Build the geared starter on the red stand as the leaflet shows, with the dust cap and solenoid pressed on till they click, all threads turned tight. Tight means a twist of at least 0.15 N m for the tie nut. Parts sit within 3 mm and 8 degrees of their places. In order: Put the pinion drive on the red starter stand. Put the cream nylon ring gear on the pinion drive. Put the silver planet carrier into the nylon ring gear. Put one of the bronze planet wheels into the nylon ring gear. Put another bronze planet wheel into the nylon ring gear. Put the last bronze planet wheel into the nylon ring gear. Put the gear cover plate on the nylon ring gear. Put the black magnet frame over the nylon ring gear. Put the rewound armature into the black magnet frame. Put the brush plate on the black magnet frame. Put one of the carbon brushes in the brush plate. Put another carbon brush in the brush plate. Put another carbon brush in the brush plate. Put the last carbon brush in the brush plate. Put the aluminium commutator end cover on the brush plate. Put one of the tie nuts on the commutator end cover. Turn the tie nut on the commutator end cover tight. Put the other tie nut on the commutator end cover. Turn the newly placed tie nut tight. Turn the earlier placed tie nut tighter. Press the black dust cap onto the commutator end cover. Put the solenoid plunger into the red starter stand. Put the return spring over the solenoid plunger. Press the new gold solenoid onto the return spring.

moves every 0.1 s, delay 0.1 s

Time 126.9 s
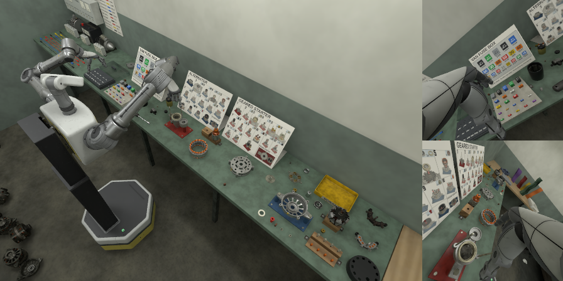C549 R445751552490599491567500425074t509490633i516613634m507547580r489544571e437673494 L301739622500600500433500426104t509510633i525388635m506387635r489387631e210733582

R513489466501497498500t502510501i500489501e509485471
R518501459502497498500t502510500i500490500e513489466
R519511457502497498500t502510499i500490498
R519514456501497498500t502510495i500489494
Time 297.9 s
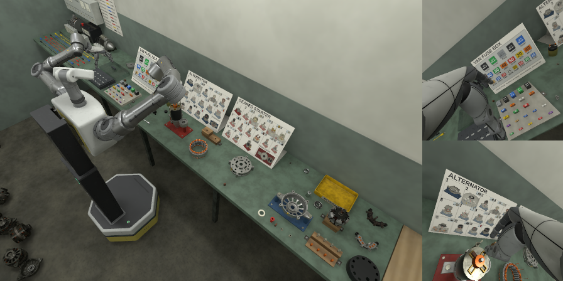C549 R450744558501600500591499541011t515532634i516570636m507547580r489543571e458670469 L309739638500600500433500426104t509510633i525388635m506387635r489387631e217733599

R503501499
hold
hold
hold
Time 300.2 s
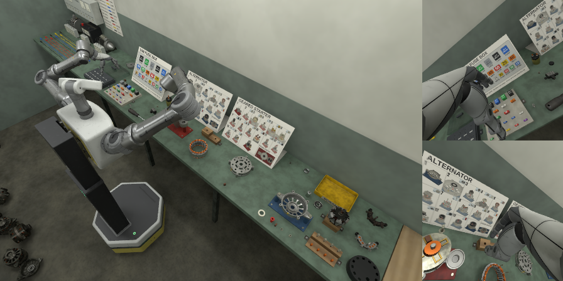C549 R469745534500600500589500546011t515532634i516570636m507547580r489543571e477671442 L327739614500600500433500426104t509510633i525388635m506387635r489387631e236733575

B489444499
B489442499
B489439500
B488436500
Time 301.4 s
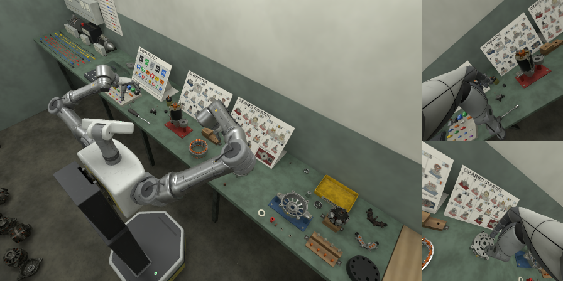C549 R522745464500600500589500545011t515532634i516570636m507547580r489543571e529671373 L380739545500600500432500426104t509510633i525388635m506387635r489387631e288733506

B487428500
B487428499
R500500499 B487430499
B487431500
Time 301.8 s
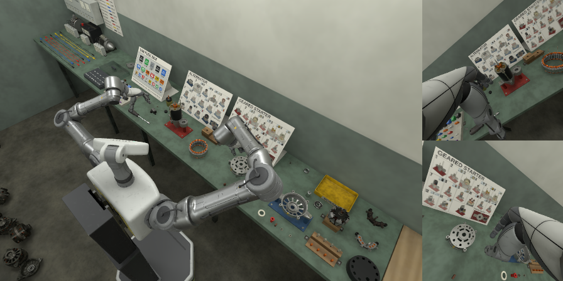C549 R541745438500600500589500545011t515532634i516570636m507547580r489543571e549671347 L400739519500600500432500426104t509510633i525388635m506387635r489387631e308733480

B487433500
B487435500
B488438499
B489440499
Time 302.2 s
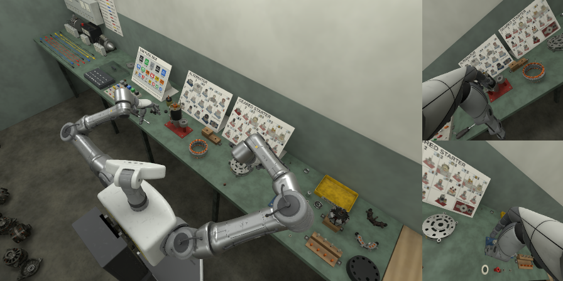C549 R559745413500600500589500545011t515532634i516570636m507547580r489543571e567671322 L418739494500600500432500426104t509510633i525388635m506387635r489387631e326733456

B490443500
B490446500
B490450500
B491453500
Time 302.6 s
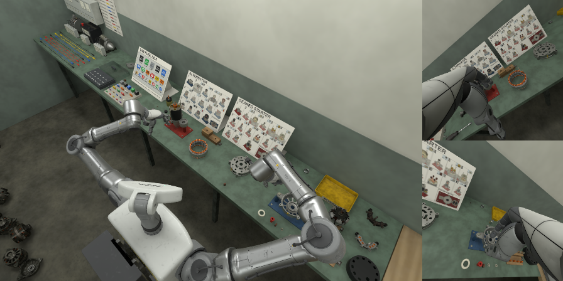C549 R577745390500600500589500545011t515532634i516570636m507547580r489543571e585671297 L436739471500600500432500426104t509510633i525388635m506387635r489387631e345733431

B492457500
B492461499
B493465499
B495469500
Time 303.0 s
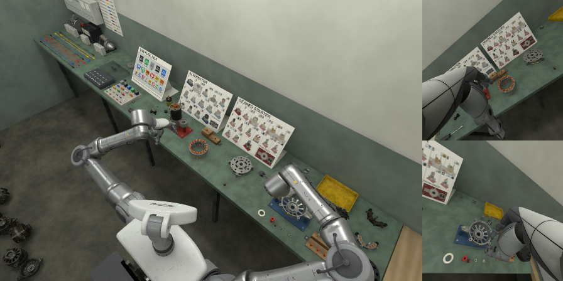C549 R587745376500600500589500545011t515532634i516570636m507547580r489543571e594671286 L446739458500600500432500427104t509510633i525388635m506387635r489387631e354733420

B496474500
B496479500
B496483500
B497488500
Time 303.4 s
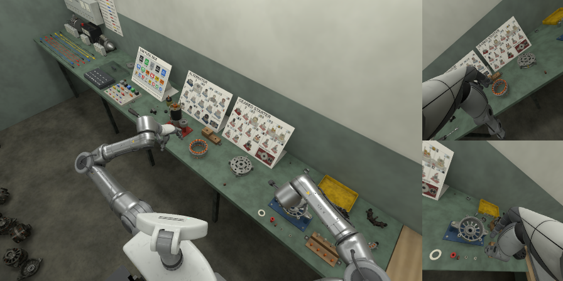C549 R594745366500600500589500545011t515532634i516570636m507547580r489543571e601671276 L453739448500600500432500427104t509510633i525388635m506387635r489387631e361733410

B499493500
hold
hold
hold
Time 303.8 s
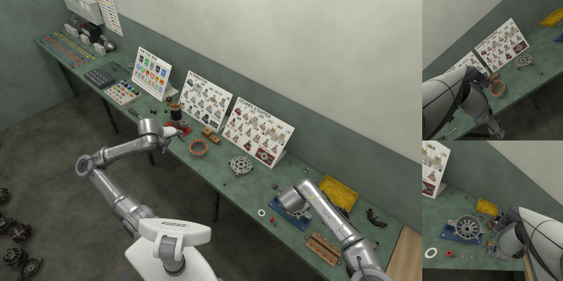C549 R596745363500600500589500545011t515532634i516570636m507547580r489543571e603671273 L455738445500600500432500427104t509510633i525388635m506387635r489387631e363733407

hold
hold
hold
hold
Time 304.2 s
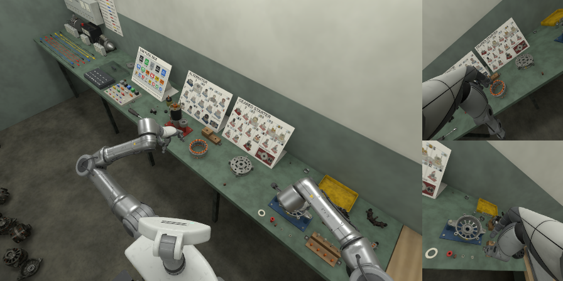C549 R596745364500600500589500545011t515532634i516570636m507547580r489543571e603671273 L455739445500600500432500427104t509510633i525388635m506387635r489387631e363733407

hold
hold
hold
R499512499
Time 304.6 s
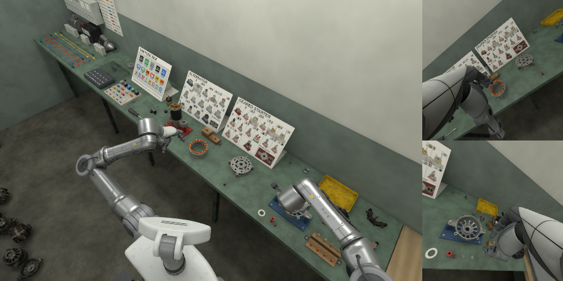C549 R596745364500600500589500545011t515532634i516570636m507547580r489543571e603671273 L455739445500600500432500427104t509510633i525388635m506387635r489387631e363733407

R498527501
R498539503
R497546504500501500500
R496551503e506519527
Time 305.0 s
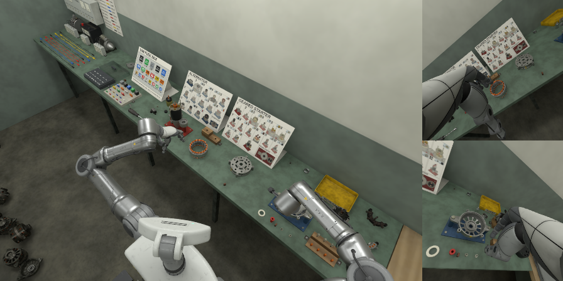C549 R595758365500600500589500545011t515532634i516570636m507547580r489543571e605675278 L455739445500600500432500427104t509510633i525388635m506387635r489387631e363733407

R496553503e505522529
R496554504e505526530
R496553504501501500500
R497550503
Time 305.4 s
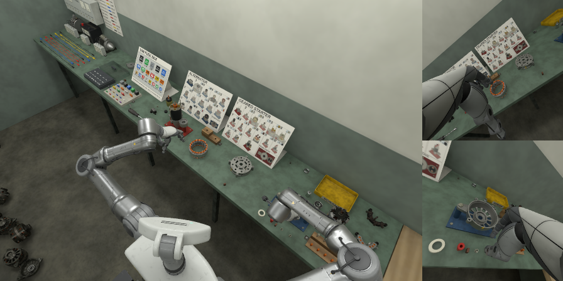C549 R593785368500600499590500544011t515532634i516570636m507547580r489543571e608688293 L455739445500600500432500427104t509510633i525388635m506387635r489387631e363733407

R497544502
R497535502
R498525501
R499512500
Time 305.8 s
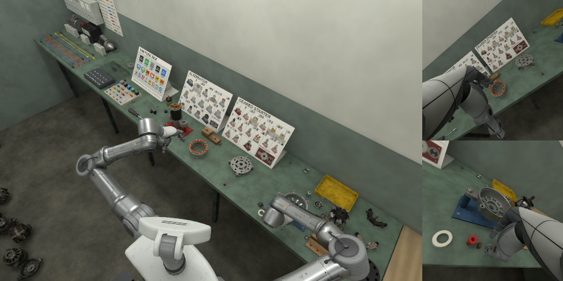C549 R592801369500600500590500543011t515532634i516570636m507547580r489543571e609699301 L455739445500600500432500427104t509510633i525388635m506387635r489387631e363733407

hold
R500499498
hold
R500501499
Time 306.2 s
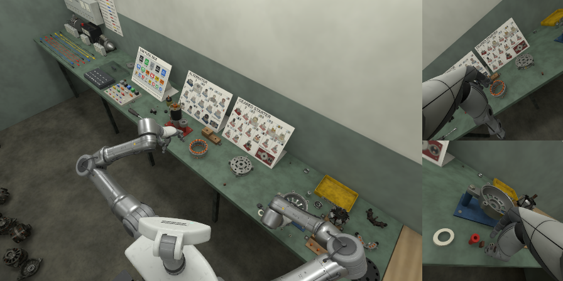C549 R592802369500600500590500543011t515532634i516570636m507547580r489543571e609699301 L455739445500600500432500427104t509510633i525388635m506387635r489387631e363733407

R499507502500501501500
R498513504
R498515503
R499513501
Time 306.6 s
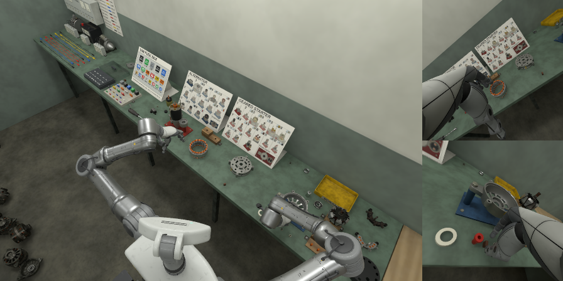C549 R592806371499600500590501543011t515532634i516570636m507547580r489543571e609702304 L455739445500600500432500427104t509510633i525388635m506387635r489387631e363733407

R499507499
hold
hold
Rt500502500i500497500
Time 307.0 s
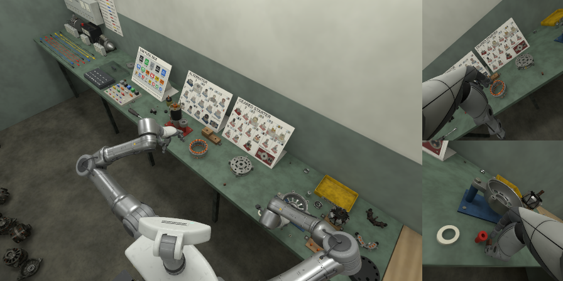C549 R591809371500600500590501543011t515532634i516570636m507547580r489543571e609705305 L455739445500600500432500427104t509510633i525388635m506387635r489387631e363733407

Rt501505500i501494500
Ri501494500
Rt501504500i501494500
Rt500504500
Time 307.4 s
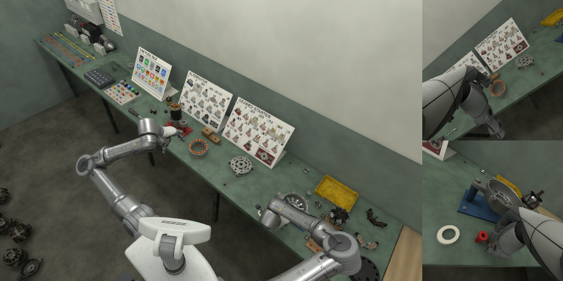C549 R591809371500600500590501543004t516536634i517564636m507547580r489543571e609705305 L455739445500600500432500427104t509510633i525388635m506387635r489387631e363733407

Rt500503499i500495498
Rt500505498i501494497m500500497r500500497
Rt500505498
Rt501508498i501493498m500500496r500500497
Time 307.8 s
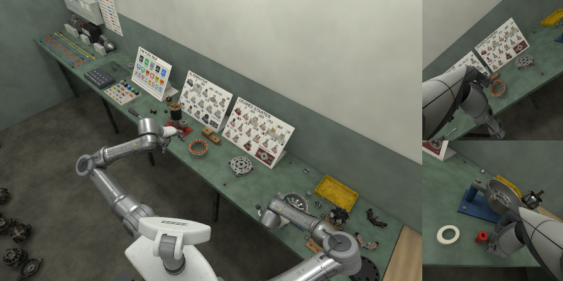C549 R591809371500600500590501543003t516536634i517563635m507547578r489543570e609705305 L455739445500600500432500427104t509510633i525388635m506387635r489387631e363733407

Rt501507499i501493499m500500497r500500497
Rm500500497r500500497
Rm500500497r500501497
hold
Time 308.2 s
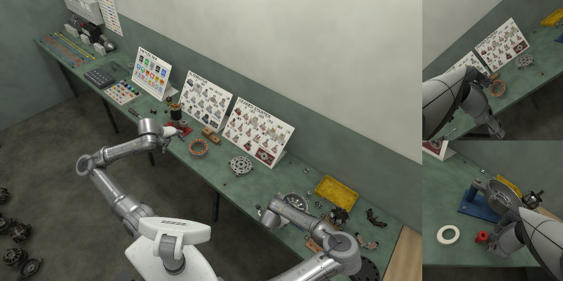C549 R591809371500600500590500543003t516536634i517563636m507547574r489544565e609705305 L455739445500600500432500427104t509510633i525388635m506387635r489387631e363733407

R500498499
R500488499e498490499
R501475498
R503463497m500501499r500501499
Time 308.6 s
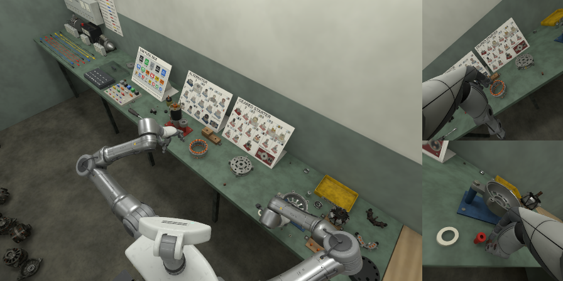C549 R591804371500600500590500543003t516536635i517563636m507547573r489544564e609700304 L455739446500600500432500427104t509510633i525388635m506387635r489387631e363733407

R508458495
R519462490501500499500
R531470486501500498500
R540482482501500498500
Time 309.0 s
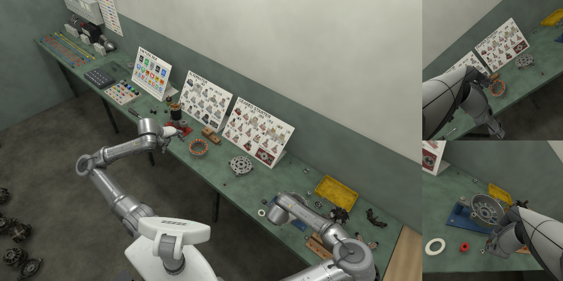C549 R597789368501600501590499543003t516536635i517563636m507548572r489545564e609692295 L455739445500600500432500427104t509510633i525388635m506387635r489387631e363733407

R544493480501500498500
R542507480501500497500e507505474
R537519483501500497500e507510483
R523530489e507518497
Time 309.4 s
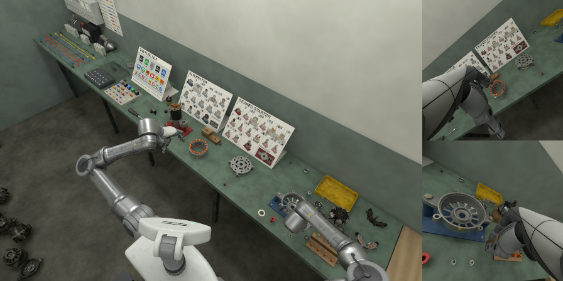C549 R616789361504600502590495543003t516536635i517563636m507548572r489545564e612691280 L455739445500600500432500427104t509510633i525388635m506387635r489387631e363733407

R511537495e506522508
R504534498
R500526499
R499516498
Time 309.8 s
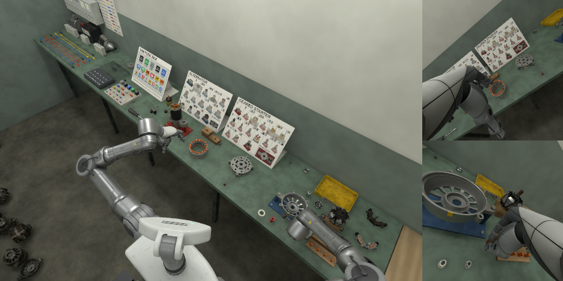C549 R621803359505600502590495543003t516536635i517563636m507548572r489545564e615699281 L455739446500600500432500427104t509510633i525388635m506387635r489387631e363733407

R499510498
R499507499
R499506499
R500504499
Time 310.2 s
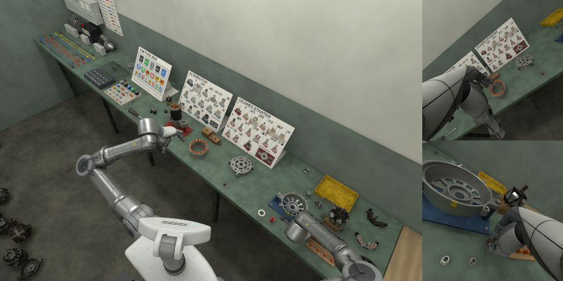C549 R620808359505600502590494543003t516536635i517563636m507548572r489545564e616703283 L455739445500600500432500427104t509510633i525388635m506387635r489387631e363733407

hold
R500500498501500500500
hold
hold
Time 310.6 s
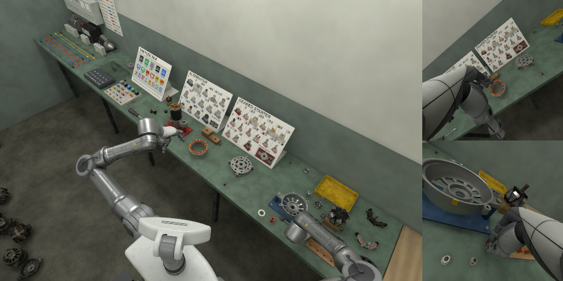C549 R620809359505600503590494543003t516536635i517563636m507548572r489545564e616704283 L455739445500600500432500427104t509510633i525388635m506387635r489387631e363733407

R500500499t501505499i501495499
Rt500502500i500498500
Rt500499500i500500499
Ri500500499
